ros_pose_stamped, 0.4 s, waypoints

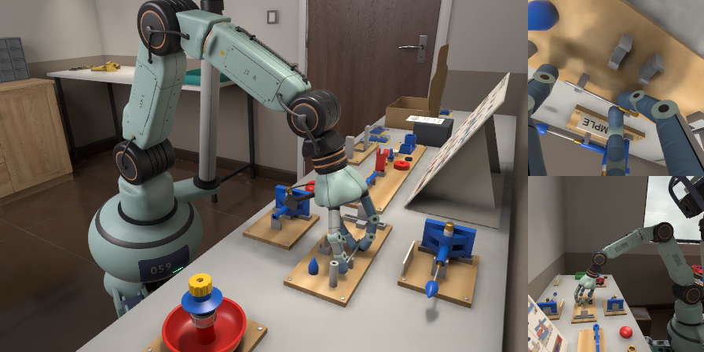R 549 213 812, 34 16 -93, -42 91 0, 48, tips 0 -76 147, 9 5 146, -9 5 146. Base. Camera 963 -249 1202, -78 50 -39, 55 84 -2
pose: {position: {x: 0.5489, y: 0.2134, z: 0.8122}, orientation: {x: -0.210, y: 0.959, z: 0.042, w: 0.185}}
gripper: {position: 0.0482}
thumb: {thumb_x: 0.0000, thumb_y: -0.0756, thumb_z: 0.1469}
index: {index_x: 0.0093, index_y: 0.0047, index_z: 0.1463}
middle: {middle_x: -0.0090, middle_y: 0.0049, middle_z: 0.1465}
base: {forward: 0.0000, left: 0.0000, turn_left: 0.000}

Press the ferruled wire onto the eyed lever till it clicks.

pose: {position: {x: 0.5189, y: 0.1852, z: 0.8460}, orientation: {x: -0.211, y: 0.959, z: 0.037, w: 0.187}}
gripper: {position: 0.0335}
thumb: {thumb_x: 0.0000, thumb_y: -0.0752, thumb_z: 0.1475}
index: {index_x: 0.0024, index_y: 0.0037, index_z: 0.1429}
middle: {middle_x: 0.0006, middle_y: 0.0039, middle_z: 0.1418}
